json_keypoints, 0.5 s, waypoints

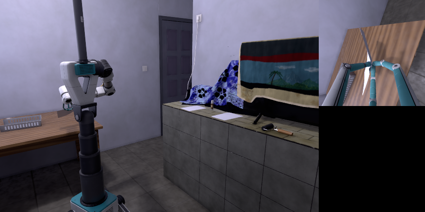R 599 -257 954, 59 -43 -69, -55 41 -73, 0, tips 0 -5 201, 7 5 200, -1 6 200. Base. Camera -1176 847 1403, 55 -81 -22, -83 -56 -2
{"arm": {"points": [528.3, -206.1, 1036.5, 604.6, -261.4, 961.4, 593.6, -253.2, 946.9], "thumb": [0.0, -5.0, 200.5], "index": [6.7, 4.6, 200.3], "middle": [-1.2, 5.6, 200.4]}, "base": [0.0, 0.0, 0.000]}

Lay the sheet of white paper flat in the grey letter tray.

{"arm": {"points": [661.9, -250.6, 1077.6, 714.6, -334.0, 1006.7, 699.7, -310.5, 978.8], "thumb": [0.0, 13.5, 193.4], "index": [-12.6, -7.8, 191.3], "middle": [17.8, -9.8, 190.4]}, "base": [0.4, -0.1, 0.001]}
